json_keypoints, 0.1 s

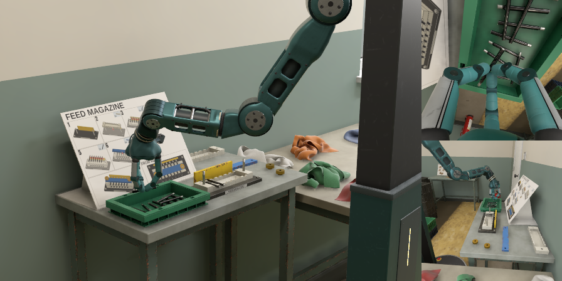R 516 234 73, 5 -1 -100, -95 31 -5, 3, tips 0 -13 152, 7 4 150, -7 4 150. Base. Camera -785 1507 707, 61 -74 -27, -77 -64 0
{"arm": {"points": [510.4, 235.7, 192.9, 527.0, 230.9, 73.6, 505.1, 238.0, 72.5], "thumb": [0.0, -12.5, 151.9], "index": [7.4, 4.3, 150.3], "middle": [-7.3, 4.2, 150.3]}, "base": [0.0, 0.0, 0.000]}

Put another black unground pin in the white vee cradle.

{"arm": {"points": [506.1, 204.4, 210.8, 519.8, 198.5, 91.4, 502.0, 207.5, 90.5], "thumb": [0.0, -8.5, 150.2], "index": [4.5, 3.1, 148.9], "middle": [-4.4, 3.0, 148.8]}, "base": [0.1, 0.0, 0.000]}
